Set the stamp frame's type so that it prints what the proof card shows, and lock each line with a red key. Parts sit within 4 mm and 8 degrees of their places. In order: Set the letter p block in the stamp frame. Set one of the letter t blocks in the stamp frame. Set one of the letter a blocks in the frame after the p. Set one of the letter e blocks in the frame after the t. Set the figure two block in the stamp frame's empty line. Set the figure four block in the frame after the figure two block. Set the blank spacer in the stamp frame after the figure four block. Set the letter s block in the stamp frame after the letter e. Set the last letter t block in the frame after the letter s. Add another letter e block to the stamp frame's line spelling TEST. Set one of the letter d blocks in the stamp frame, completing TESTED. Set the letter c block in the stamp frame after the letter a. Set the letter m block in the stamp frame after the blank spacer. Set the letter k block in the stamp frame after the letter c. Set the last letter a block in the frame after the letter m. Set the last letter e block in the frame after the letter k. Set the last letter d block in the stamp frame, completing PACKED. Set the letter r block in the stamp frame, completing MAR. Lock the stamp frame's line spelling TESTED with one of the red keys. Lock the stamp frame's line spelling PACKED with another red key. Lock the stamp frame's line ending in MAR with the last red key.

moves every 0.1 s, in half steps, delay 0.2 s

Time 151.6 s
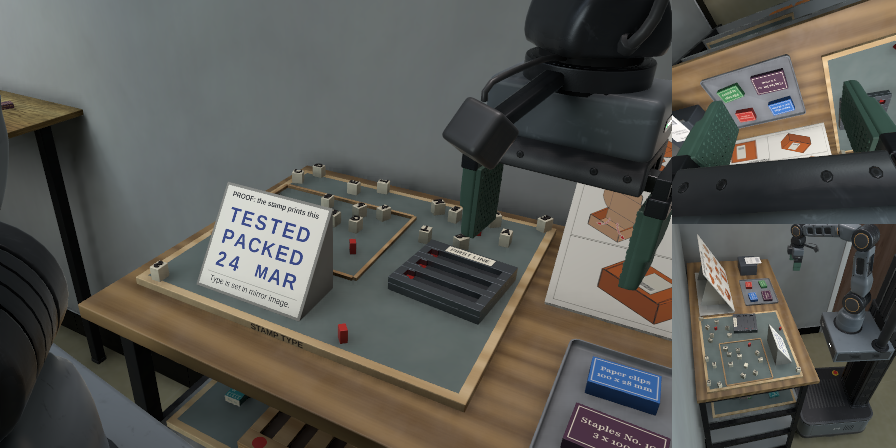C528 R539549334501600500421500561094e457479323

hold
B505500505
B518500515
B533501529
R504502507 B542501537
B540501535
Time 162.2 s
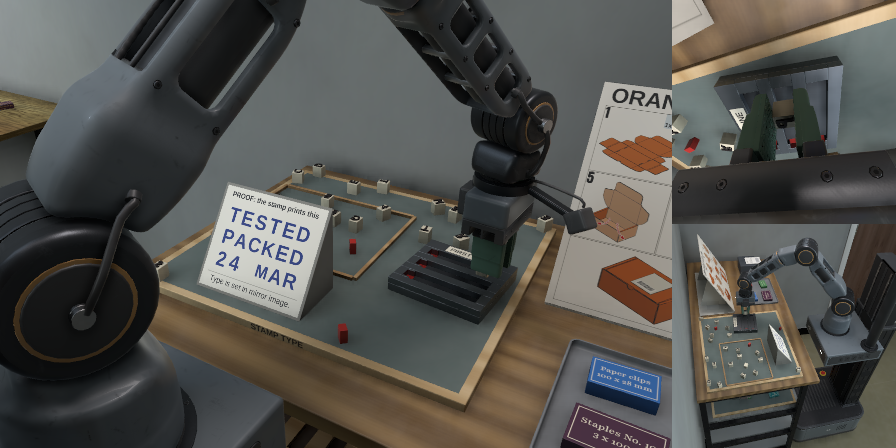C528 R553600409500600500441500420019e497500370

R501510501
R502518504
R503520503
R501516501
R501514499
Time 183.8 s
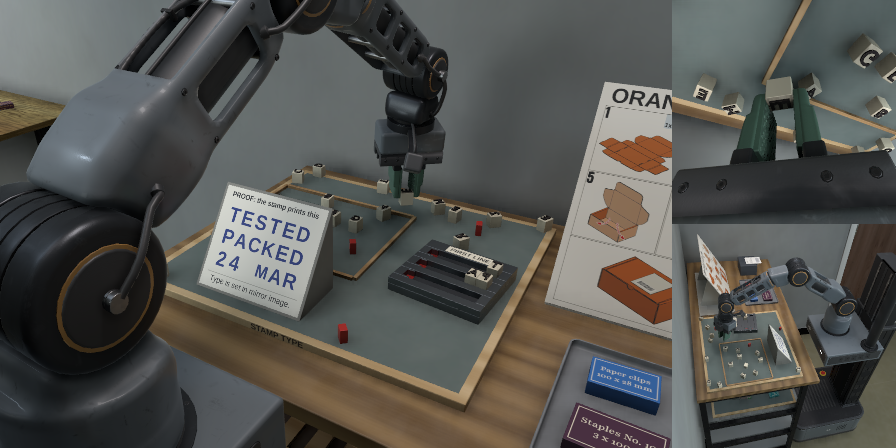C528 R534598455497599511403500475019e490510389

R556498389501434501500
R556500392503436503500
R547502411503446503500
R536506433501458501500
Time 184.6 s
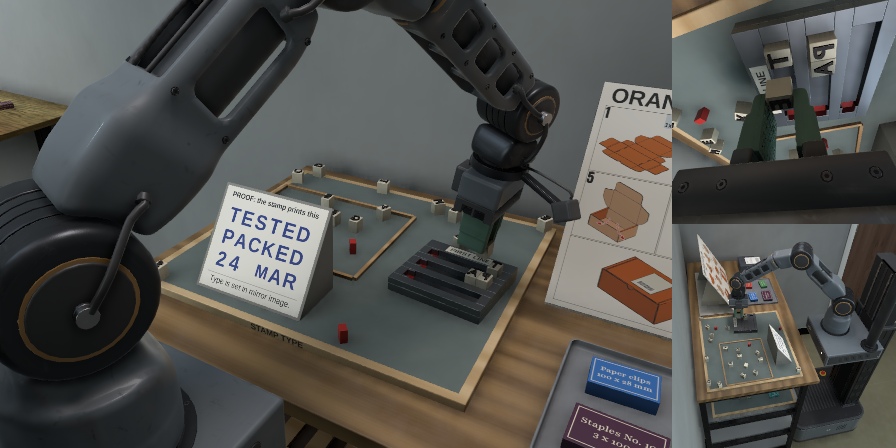C528 R551599422488599509441500419019e500505374

hold
R497500500500502500500
R496502499
R497506497
R499512499
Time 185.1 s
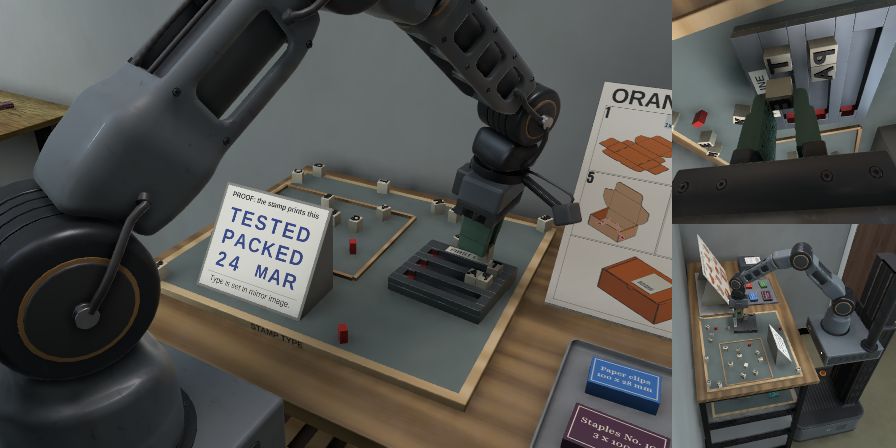C528 R551600422488599509441500420019e500505374

R500516500
R501516501
R503514500
R501514499
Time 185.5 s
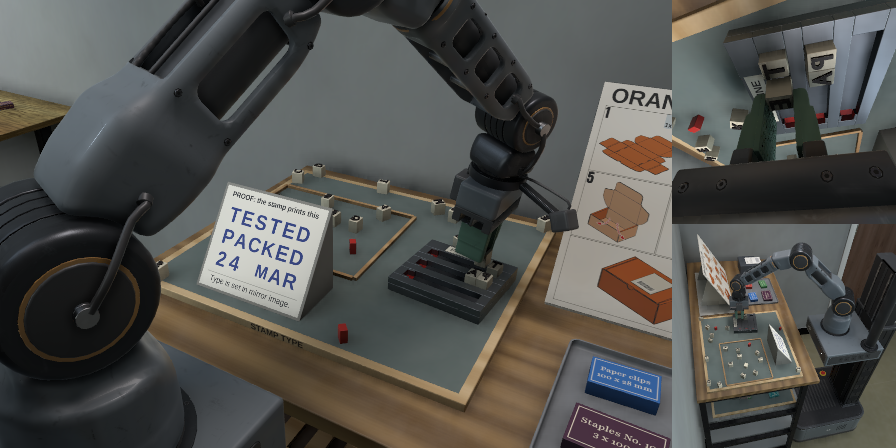C528 R550602422488599508441500420019e501506375

R501512499
R501510499
R501506499
hold
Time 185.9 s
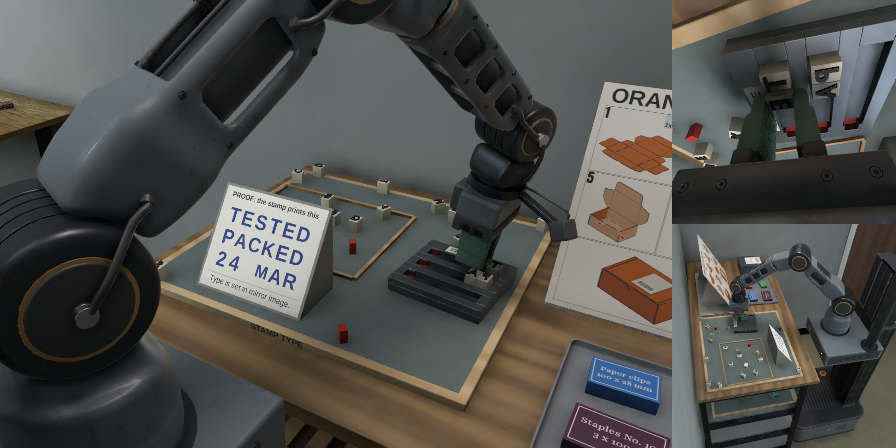C528 R551605421488599509440500420019e502507375

hold
R500500500500500500510
R500500500500500500505
hold
hold
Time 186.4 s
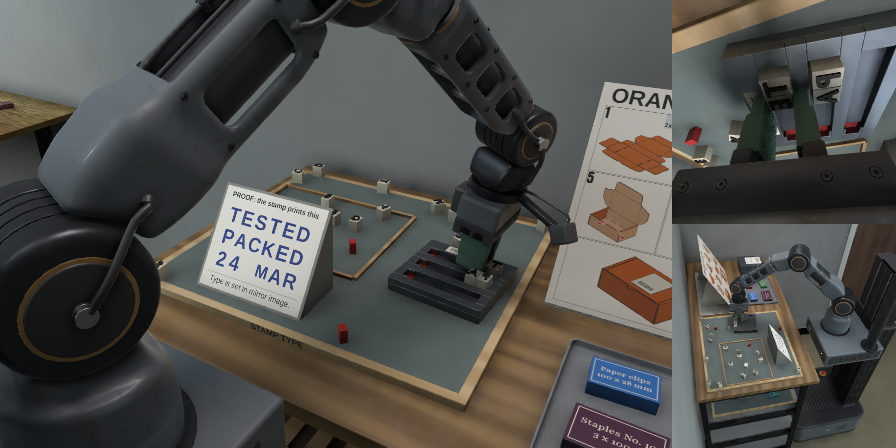C528 R551606421488599509440500420022e502508375

R500498500
R500488500
R499474504501502499500
R490464523501510499500
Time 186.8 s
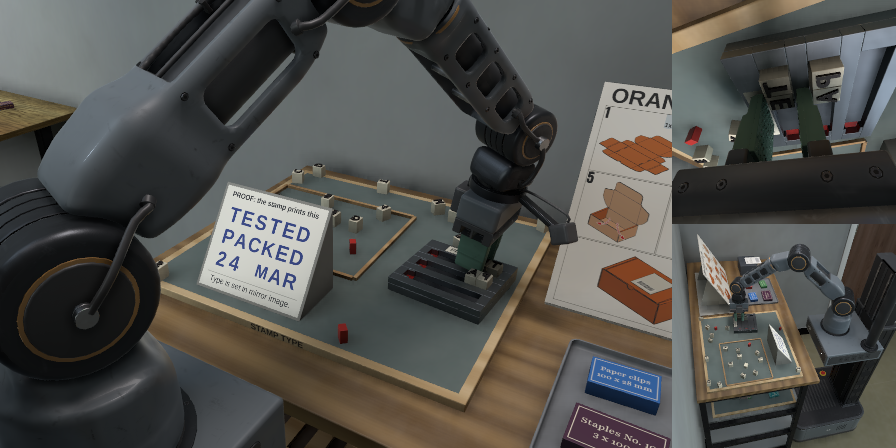C528 R551605421488599509440500420024e501507375

R480464546501520501505
R480476576504532501500
R484490596507542501500
R504496600507548504500
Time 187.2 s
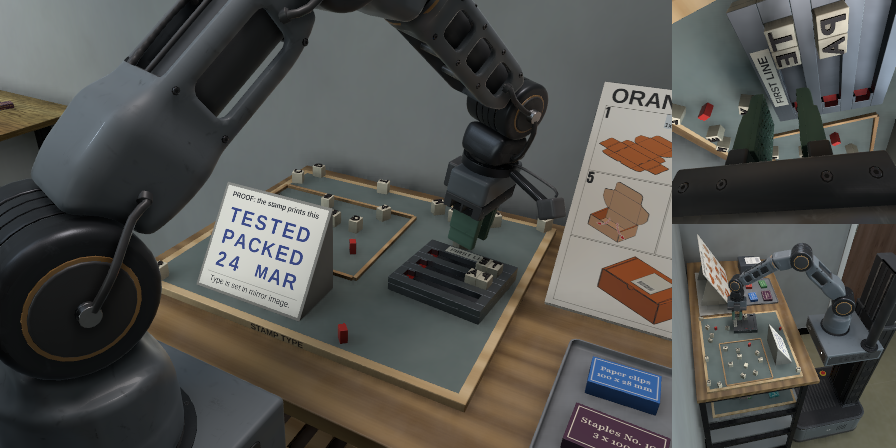C528 R548598431490599512430502429024e498506377

R529498593509550505500
R560498580510552506500
R579498568510550506500
R582500549509540505500
